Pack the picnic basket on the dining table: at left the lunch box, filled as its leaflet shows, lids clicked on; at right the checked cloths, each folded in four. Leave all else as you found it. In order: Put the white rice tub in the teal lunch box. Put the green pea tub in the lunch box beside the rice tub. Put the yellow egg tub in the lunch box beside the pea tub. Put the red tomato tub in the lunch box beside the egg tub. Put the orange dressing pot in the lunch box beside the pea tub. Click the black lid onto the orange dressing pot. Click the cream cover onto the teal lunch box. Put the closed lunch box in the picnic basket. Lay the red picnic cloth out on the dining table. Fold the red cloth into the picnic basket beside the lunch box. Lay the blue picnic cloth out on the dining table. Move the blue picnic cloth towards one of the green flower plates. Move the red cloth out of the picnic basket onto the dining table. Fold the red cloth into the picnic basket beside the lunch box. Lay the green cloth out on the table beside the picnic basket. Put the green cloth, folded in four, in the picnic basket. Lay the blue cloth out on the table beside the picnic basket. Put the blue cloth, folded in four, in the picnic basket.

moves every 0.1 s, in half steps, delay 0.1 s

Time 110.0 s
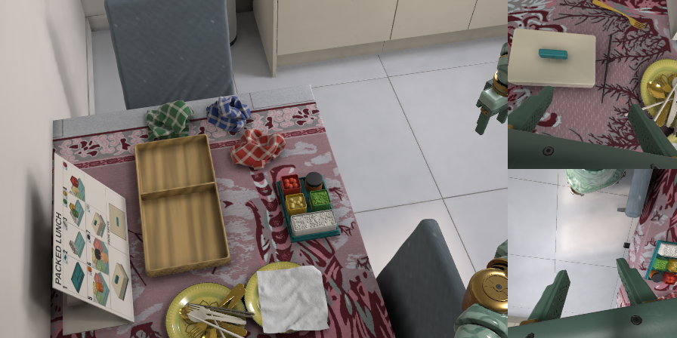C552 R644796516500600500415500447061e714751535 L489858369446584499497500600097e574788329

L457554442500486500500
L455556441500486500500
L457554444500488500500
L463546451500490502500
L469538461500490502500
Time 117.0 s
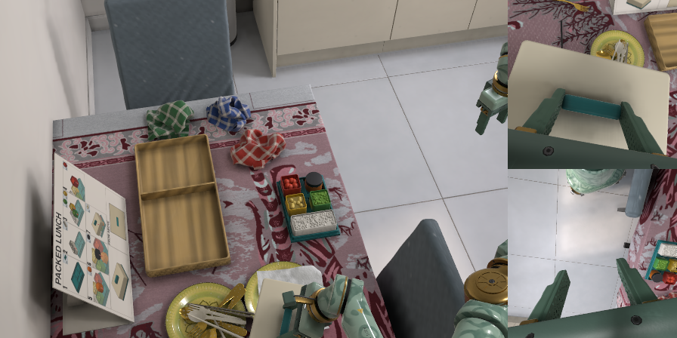C552 R644796516500600500415500447061e714751535 L518834408447584513524500597069e569777333

L542484581500518500500
L542484581500518500500
L542484581500518500500
L543484579500518500500
L542482581502518500500
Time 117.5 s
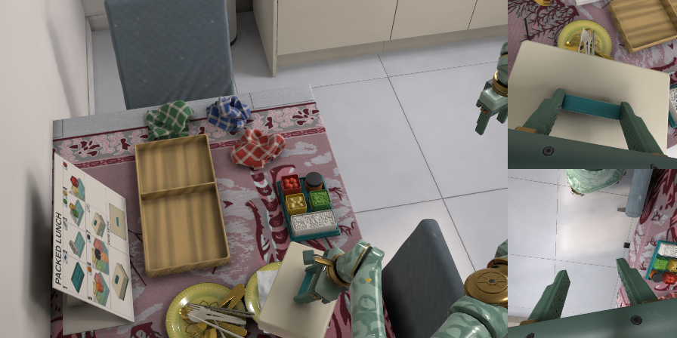C552 R644796516500600500415500447061e714751535 L530830429450584521540501592069e555783347

L542482581502516500500
L542482581500516500500
L540482580500518500500
L542482581500518498500
L543484579500518498500e470514592
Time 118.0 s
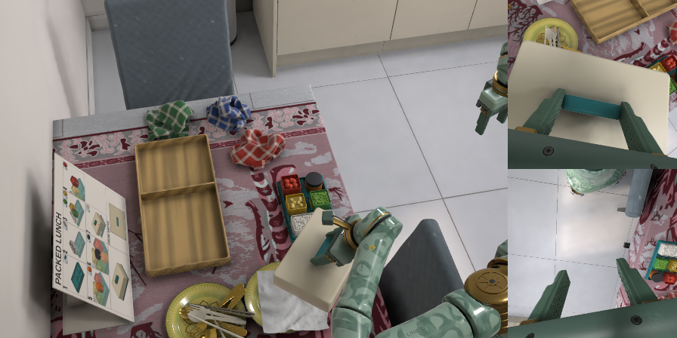C552 R644796516500600500415500447061e714751535 L541825451454584529554501584069e543792369

L543484577500518500500e475506587
L537484567502514500500
L531486556502512500500
L524490542502510500500
L517492528500508500500
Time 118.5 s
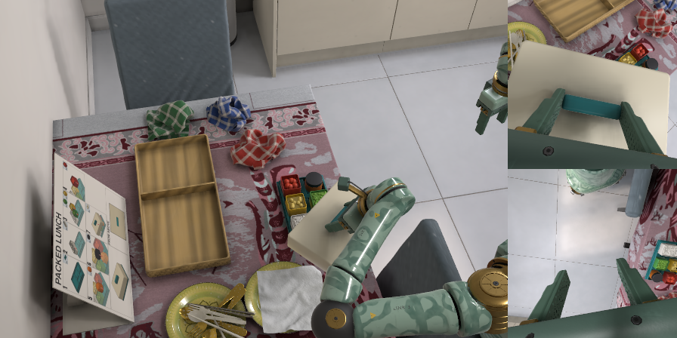C552 R644796516500600500415500447061e714751535 L551821469458584535565500576069e539793389

L509494514
hold
hold
L500500498
hold
B503493507
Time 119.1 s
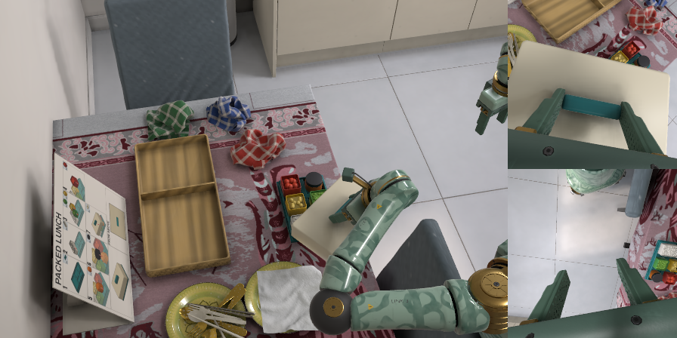C552 R644796516500600500415500447061e714751535 L553821472459584536567500574069e539793391

B509481518
B515468530
B520458540
B524452547
B525450549
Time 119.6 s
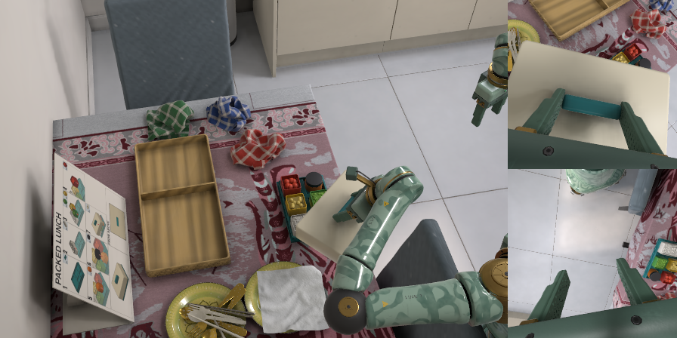C552 R642796528500600500421500439061e708751556 L556821474456584532559500581069e552793393

B524451547
B521457542
B517465533
B511478521
B505490510
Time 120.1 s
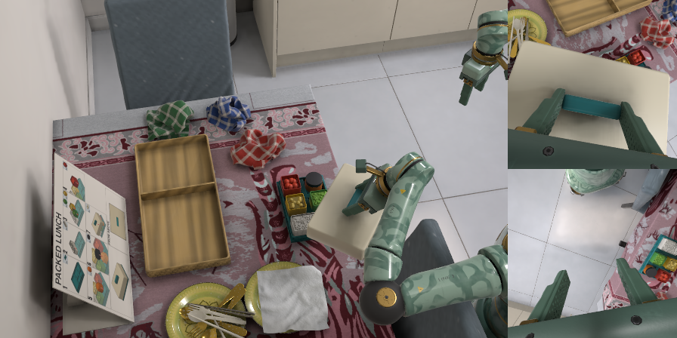C552 R637797544500600500431500428061e699751580 L560821478452584525546501589069e566793397

B502495505
B504493507
B508489513
B511484518
B514479523
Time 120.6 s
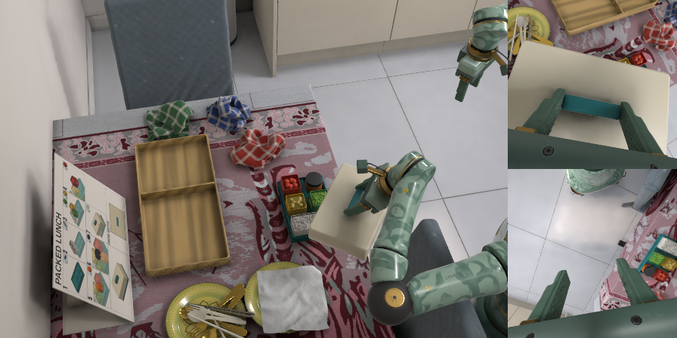C552 R634796547500600500434500425061e695751586 L560821478451584523543500590069e570793398

B517475528
B519472532
B522468537
B524465540
B526463542
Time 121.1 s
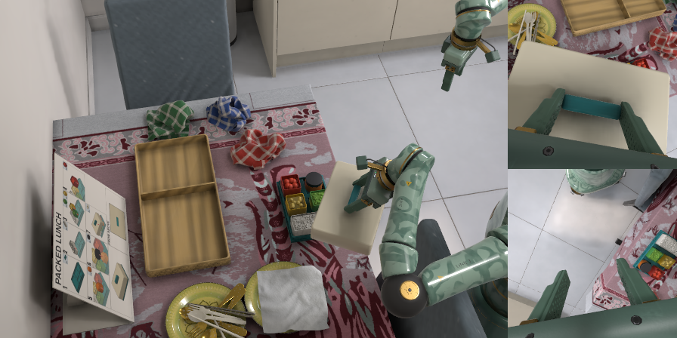C552 R625796558500600500443500418061e679751605 L559821481448584517532500595069e579793402

B527461544
B528459547
B529458548
B529458548
B529459547
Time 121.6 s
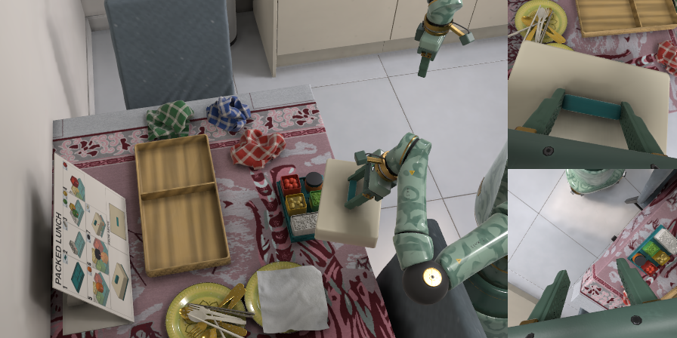C552 R610796572500600500458500409061e655751627 L558821484446584508515500599069e591793410

B529459546
B527461545
B525463542
B524465540
B522468536
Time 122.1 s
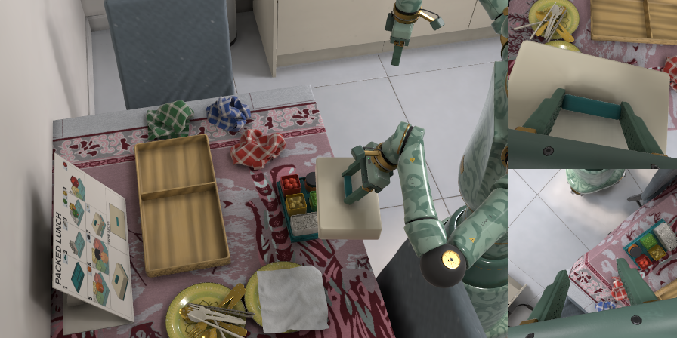C552 R593796582500600500473500404061e628751644 L556821487446584499499500600069e601793420

B519472532
B517476528
B514480523
B510484518
B507488512
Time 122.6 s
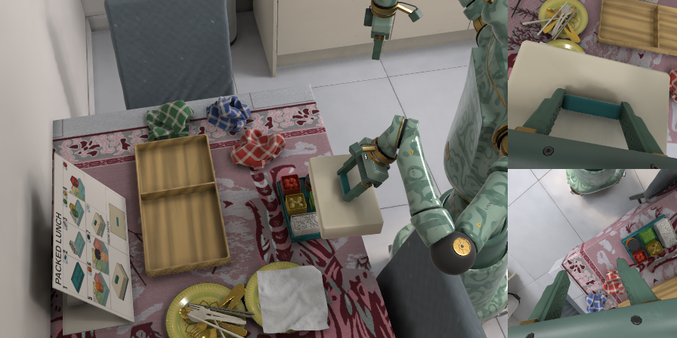C552 R580796587500600500484500401061e611751652 L554821489446584493488500599069e606793426

B505493507
B502497503
B503495502
B508490503
B513484505
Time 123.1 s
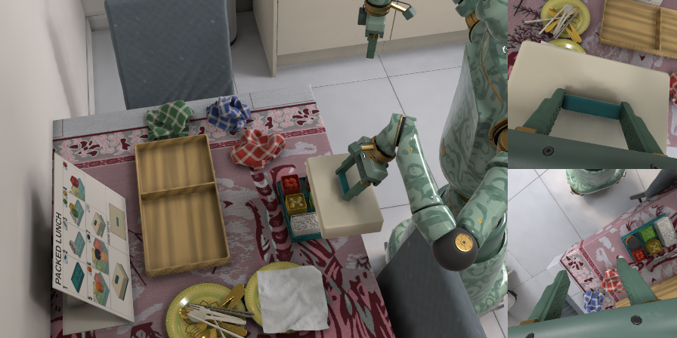C552 R578796588500600501486501401061e607751655 L554821489446584492486500599069e605793429

B516478506
B520473508
B523469510
B525466511
B525466511
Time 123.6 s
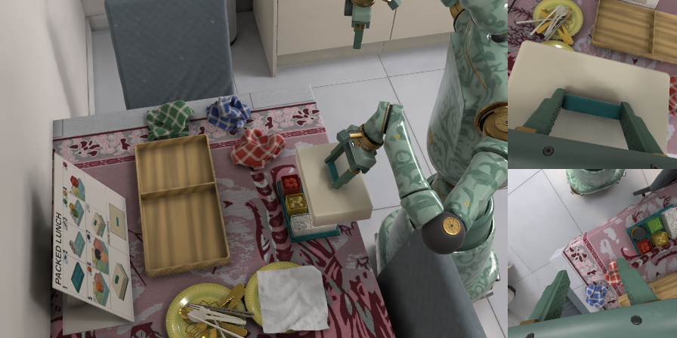C552 R567796600500600500489500401061e593751668 L546821501446584490483500599069e599793442

B526466510
B525466510
B523468510
B520472509
B517477507
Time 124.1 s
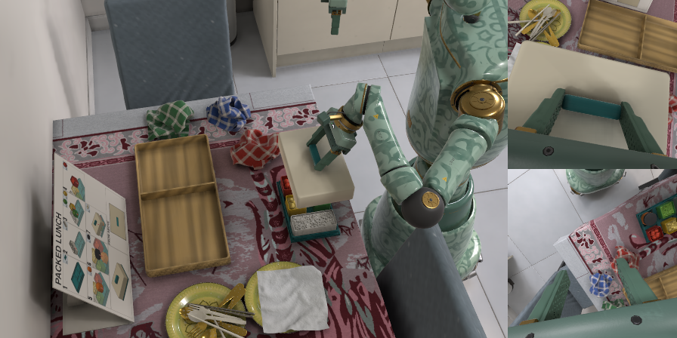C552 R552797616500600500493500400061e577751683 L534821516447584488479501598069e591793457

B513482505
B509488503
hold
hold
hold
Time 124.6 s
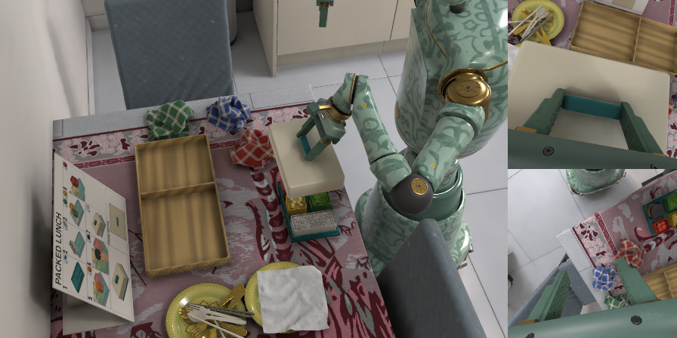C552 R547797620500600500494500400061e572751688 L531821520447584488478501598069e589793462

hold
hold
hold
hold
hold
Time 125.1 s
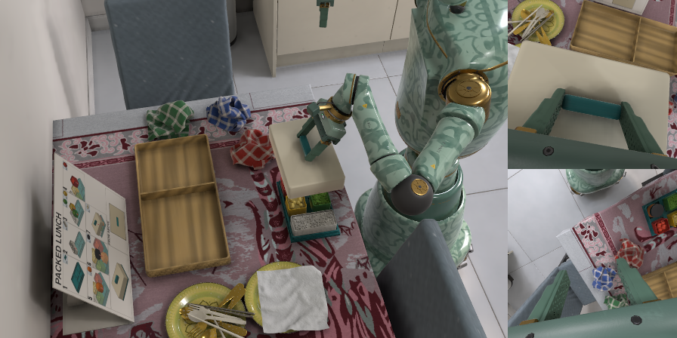C552 R548796620500600500494500400061e572751687 L531821520447584488478500598069e589793462

hold
hold
R500510498500496502506 L501508504
R501522494499490504513 L500518508
R500534490497484505500 L498528512500502500500
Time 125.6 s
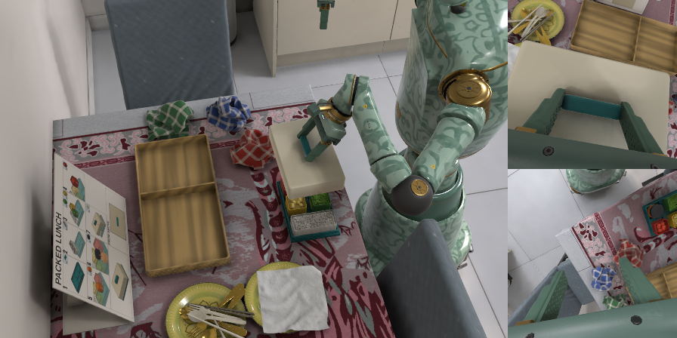C552 R548799619499600500497500400074e572752688 L531823520447584488478500598069e588794462

R499544487496480507507 L497538516
R497558485496476509500 L498550520500504500500
R498568481496472509507 L499558522
R498574479496468511500 L497562524500504502500
R498574479496468511507 L497562524
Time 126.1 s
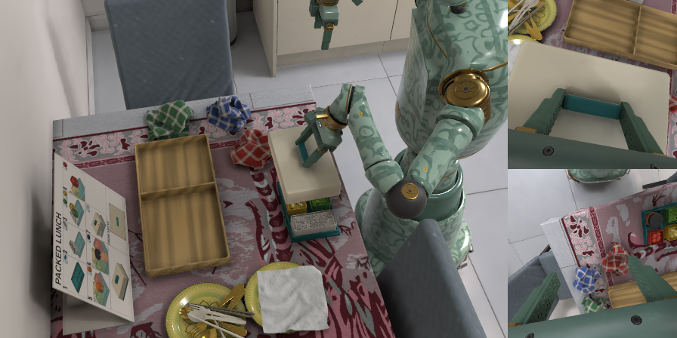C552 R547815615491599496522498402088e568760688 L530837526447584489481501598069e586802465

R498572481494468511500 L502560521500502500500
R500572480493468513507 L506556518
R498572479495468513500 L510552512502502500500
R498572479496468511507 L510550508
R498572479496468511500 L513548505500502500500
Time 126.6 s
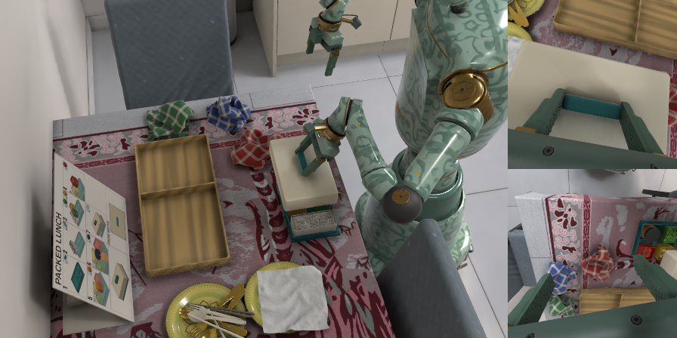C552 R546835609483598487550497413109e564771687 L531852530446584490482500598069e587811467

R500574480494468511500 L515546505
R501572476494468511500 L517544506
R502566470491470512500 L518544504
R506564464491470512500 L514542501
R508562461490470510500 L512540501
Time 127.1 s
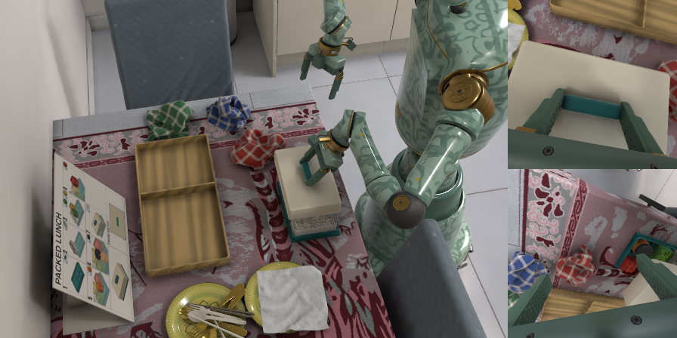C552 R547854601479595475574499432109e560783685 L535865531446584490482500598069e590817468

R510558455488470510500 L510536502
R510556451486470509500 L510534502
R513554448484472509500 L506528501
R513552450484472509500 L502524500
R512546453486474509500 L502522500
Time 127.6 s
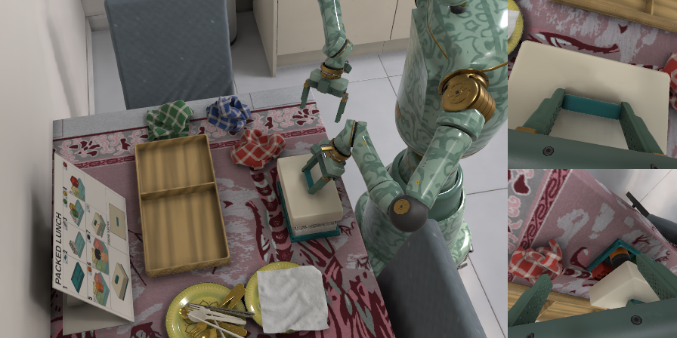C552 R550869588481589458589498455109e559797680 L537874531446584490482500598069e593821469

R510538461490480508500 L502518500
R506526471492486507500e495516483 L500510500
R504518480493490505500e495502485 L502506500
R504510491496494501500 L502502500
hold
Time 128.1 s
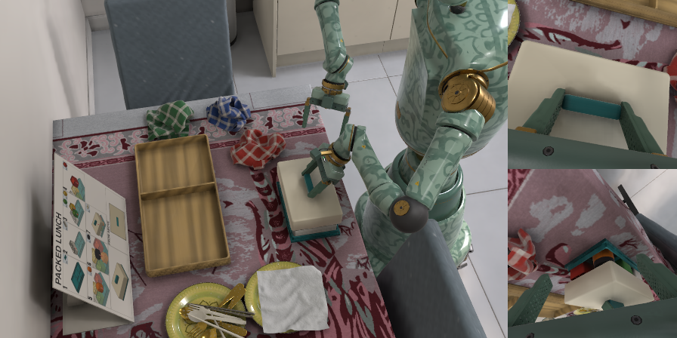C552 R552877581483585450595500468109e558802675 L537877531446584490482500598069e593823469

hold
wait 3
L500502498
L501506496
L501508496500498500500
L502508498
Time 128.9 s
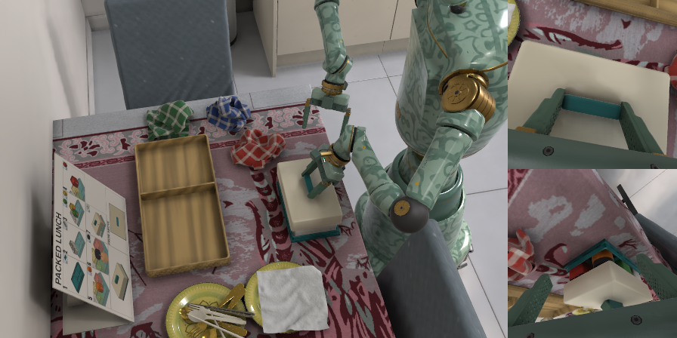C552 R552876581483585450595500468109e558802675 L537878531446584490482500598069e594823469

L502508500
L500510500
L500510500
L502508500
L502508500
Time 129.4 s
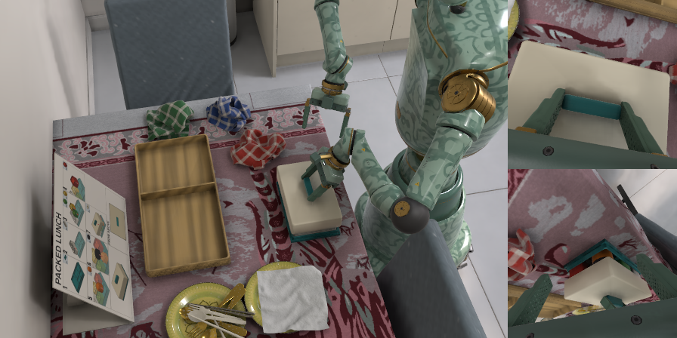C552 R552876581483585450595500468109e558802675 L537881530447584490482500598069e594824469

L500510500
L500510500
L502510500
L502508500
L500508500
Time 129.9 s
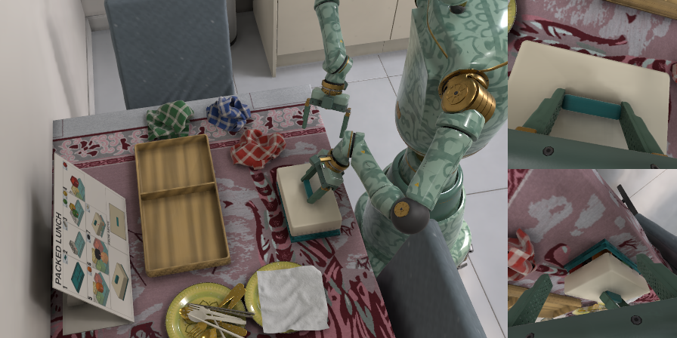C552 R552876581483585450595500468109e558802675 L537884531447584490482500598069e594825470

L500508500
L502510500
hold
L500502500
hold
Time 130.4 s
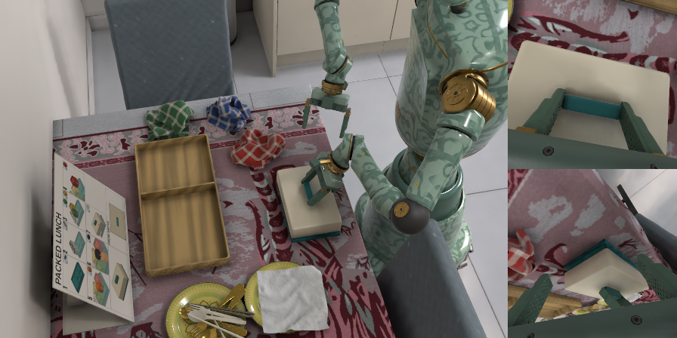C552 R552876581483585450595500468109e558802675 L537886531447584490482500598069e595826470

hold
hold
L502500500
L502502500
L502504500
L500506500
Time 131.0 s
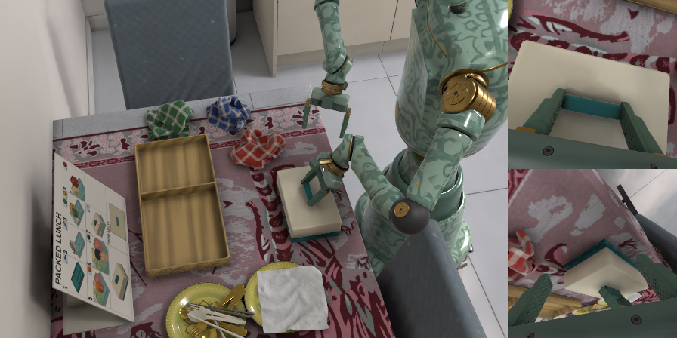C552 R552876581483585450595500468109e558802675 L537887531447584490482500598069e595826470

L500506500
L502504498
L502504500
L500504500
L500504500
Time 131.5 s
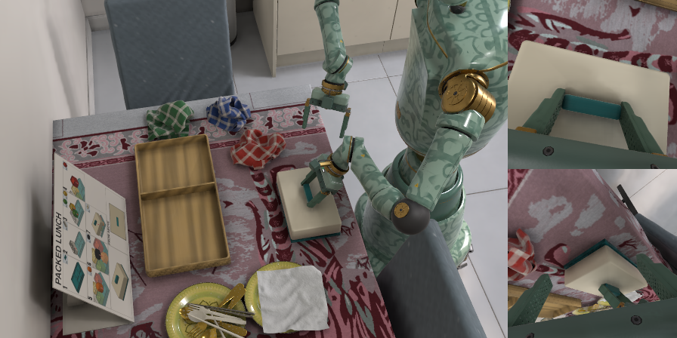C552 R552876581483585450595500468109e558802675 L537889531447584490482500598069e595827471

L500506500
L502506500
L502504500
L502504500
L502506500
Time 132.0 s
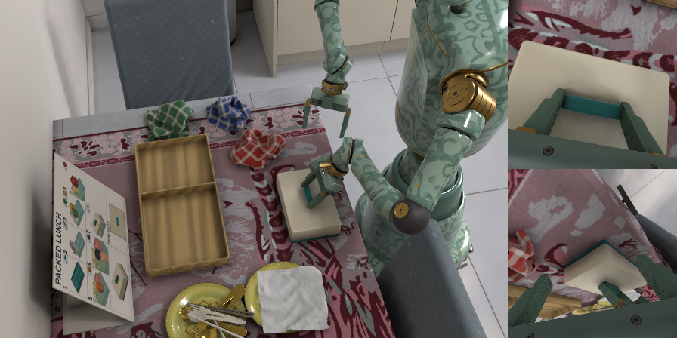C552 R552876581483585450595500468109e558801675 L537890531446584490481500598069e595828471

L500498500500500500500
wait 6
L502500500
L502502500
L502504500
L500506500
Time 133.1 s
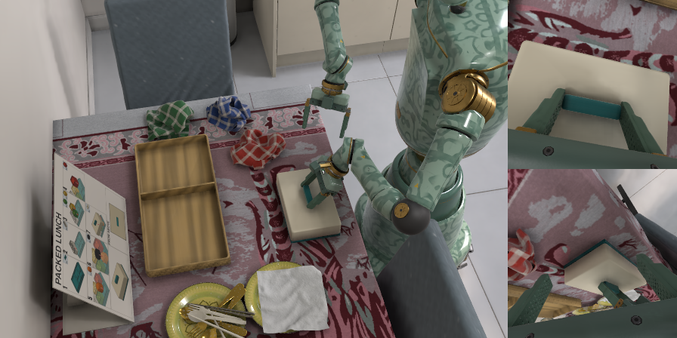C552 R552876581483585450595500468109e558801675 L537890531446584490481500598069e595828471

L500508500
L500510500
L500512500
L500514500
L500516498
L500518498
L500520498
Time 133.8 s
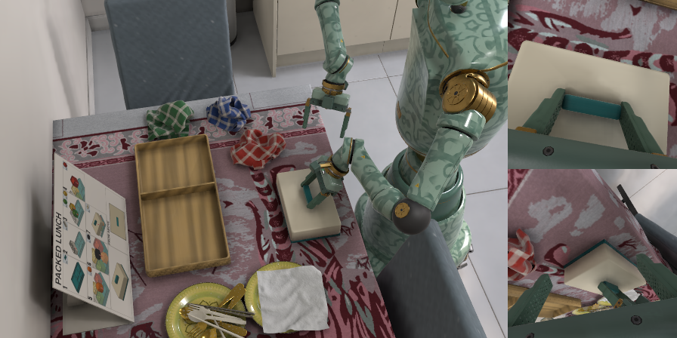C552 R552876581483585450595500468109e558802675 L537890531446583490481500598069e596828471

L500520500
L500522500
L500524500
L500526498
L500528498
L498500500
hold
L500502500
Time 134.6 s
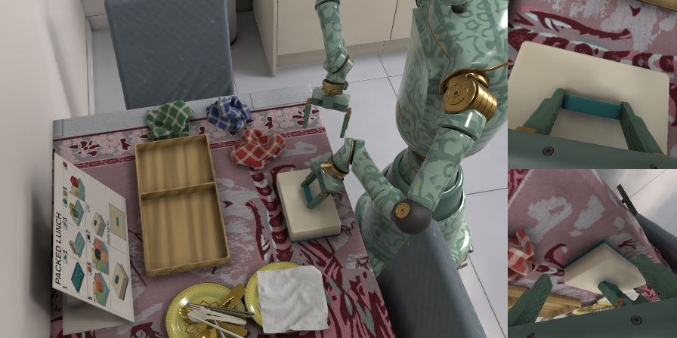C552 R552877581483585450595500468109e558802675 L537890531445583490481500598069e596828471

L504502501
hold
hold
L504498501
L504496501
L504494501
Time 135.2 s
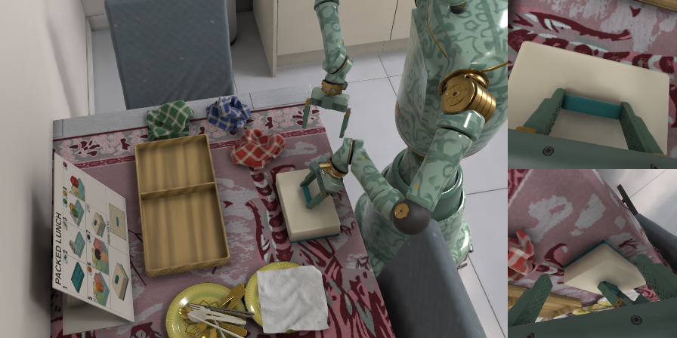C552 R552876581483585450595500468109e558802675 L537890531445583490481500598069e596828471

L504490501
L502488500
L498486500
L500488500
L502488500
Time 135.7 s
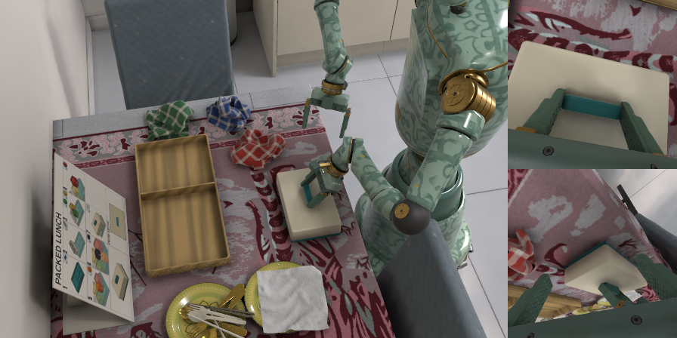C552 R552876581483585450595500468109e558801675 L537889530446584490481500598069e596828471

L502490500
L500490500
hold
hold
R502500500
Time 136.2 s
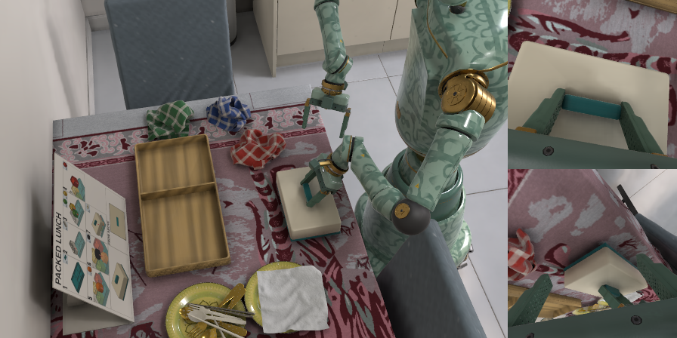C552 R552877581483585450595500468109e558801675 L537888530446584490481500598069e595827471

hold
R502500500500500500496 L502494500
R502498502500502500500 L502488500
R501498504502504498494 L500482500
R502496509505508497500 L498472500
R502494511505512497495 L494466499
R503494513505514495500 L486464497498500500500
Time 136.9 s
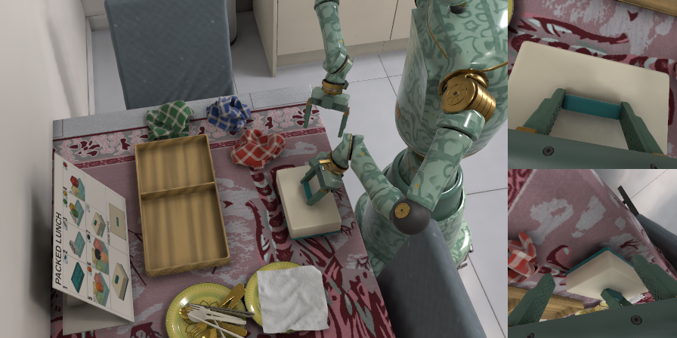C552 R552876582482586452593499463096e557801675 L536884530446584490481500598069e595826470

R505494515507514495496 L478466495
R503494515508516493500 L469468491
R503494515508518493495 L462474488
R505492515508516493500 L452482484500500502500
R505492515507516495495 L445486482e481484504
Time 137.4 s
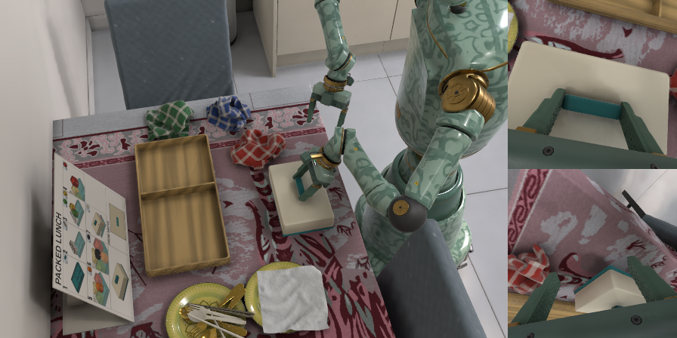C552 R552875586480590461586497450087e557799675 L528877528447584490482500598069e591822470

R503494515509516496500 L441488481e478486508
R503494515509516494496 L441490481e479490510
R505492515508516493500 L441490481e479492512
R505492515508516493495 L439488479e477492513
R505492515507516495500 L439490479e476494515
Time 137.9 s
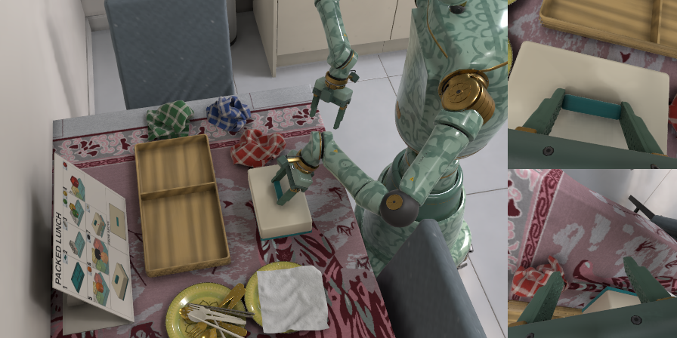C552 R553873590480593470578496437073e556796674 L511876523447584490482500598069e586820473

R505492513507516495496 L441490481e476494517
R505492513508518493500 L441490479e475494519
R505494515508518493495 L441488481e473494521
R505494517508516493500 L441490481e473494523
R507492516508516493496 L441490481e472494527
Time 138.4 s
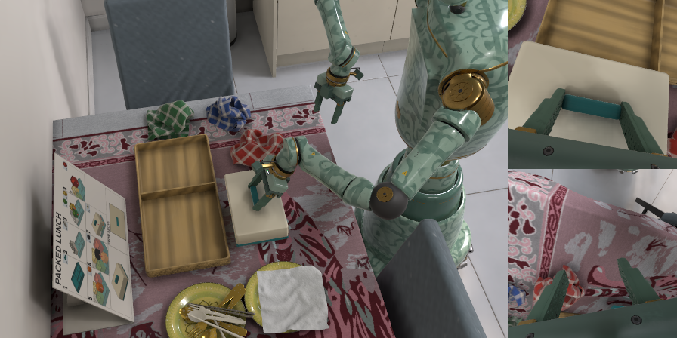C552 R554871594481596480566497425064e556794673 L494875518447584490482500598069e579819479

R505490515507516495500 L439488479e469494528
R505492515507516495500 L441488479e469492530
R505494513507514495500 L448490483e471492531
R504494511507512495500 L458488487e476492528
R504496509505510497500 L471490492e481494523
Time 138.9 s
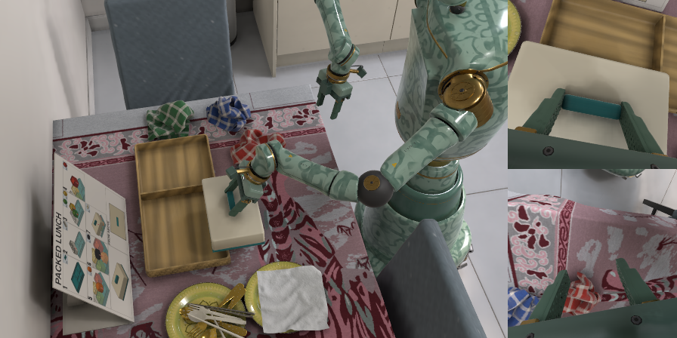C552 R555869598484598488555499417060e555792672 L478874513447584490482501598069e572817487

R505496505502506498500 L479492493e486496516
L490494498e492498509
R502498502 Le498498502
R502498500500500500500
R502498500
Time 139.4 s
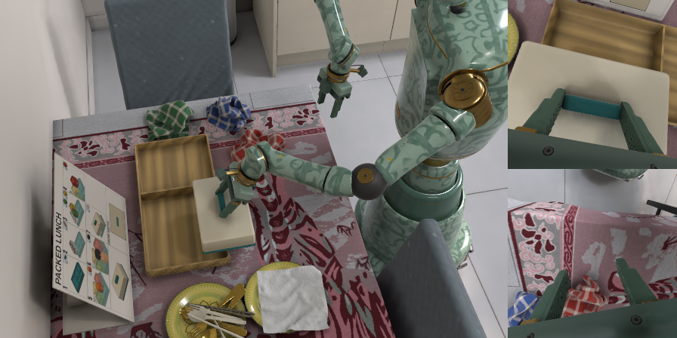C552 R555869599485598491552500414060e555792672 L474874512447584490482501598069e570816489

hold
hold
B502500500
B506500500
B510500500
B514500501
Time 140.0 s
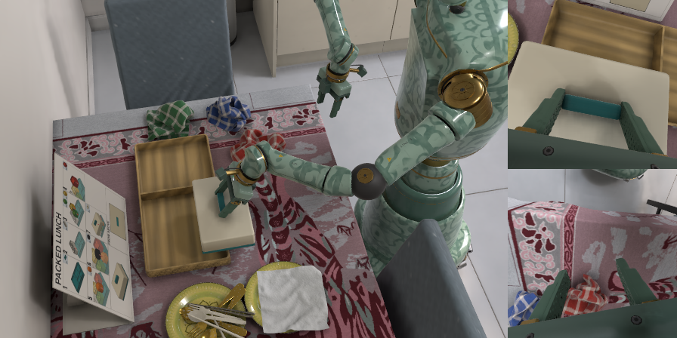C552 R554869599485598491552500414060e553792672 L473874512447584490482501598069e567816489

B517500501
B519500500
B522500500
B523500501
B524500501
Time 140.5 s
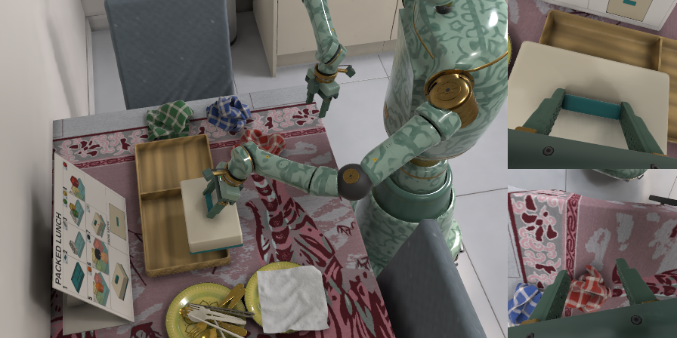C552 R544869598485598491552500415060e542792672 L463874512447584490482501598069e557816489

B524500500
B523500500
B520500500
B518500501
B515500501
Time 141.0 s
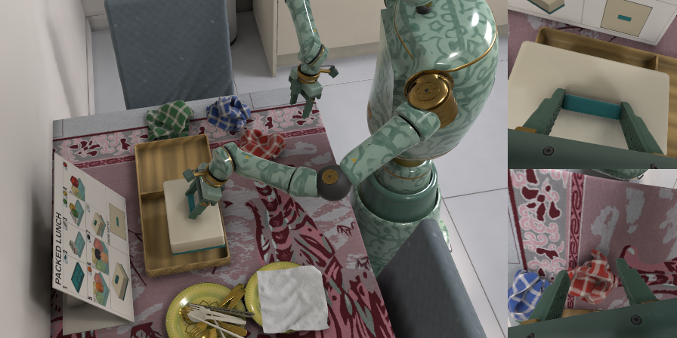C552 R531869598485598491552500415060e530792671 L450874511447584489481501598069e546816488

B512500500
B508500500
hold
hold
hold
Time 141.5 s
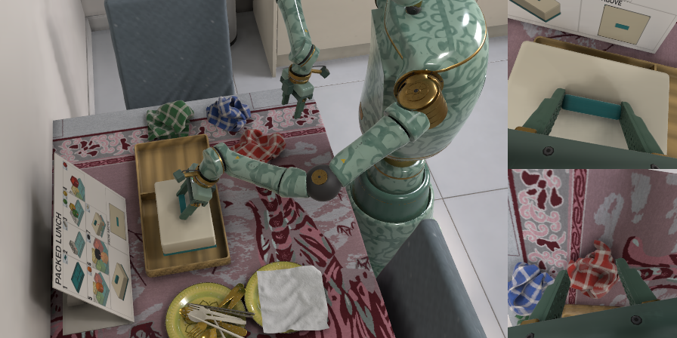C552 R527869598485598491552500415060e527792671 L446874511447584489481501598069e542816488

hold
hold
L500498500
L500502502
L498508502
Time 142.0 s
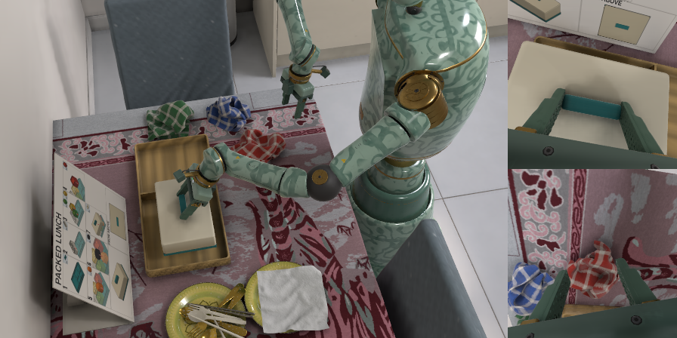C552 R527869598485598491552500415060e527792671 L446874511447584489481500598069e542817489

L498512502
L496516501
L496520501
L498522502
L502524502
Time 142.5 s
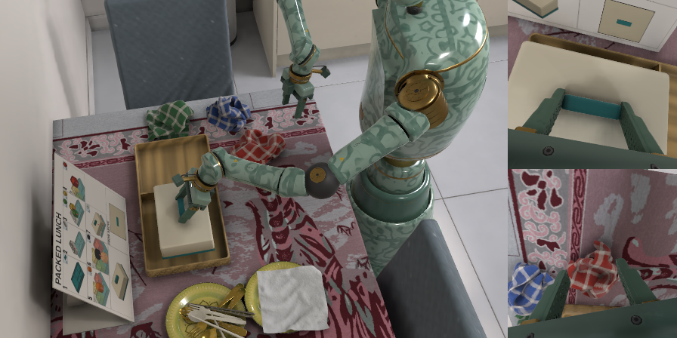C552 R527869598485598491552500415060e527792671 L445880511447584489481501598069e541819493

L502520500
L502516500
L502510500
L504504501
L504498501
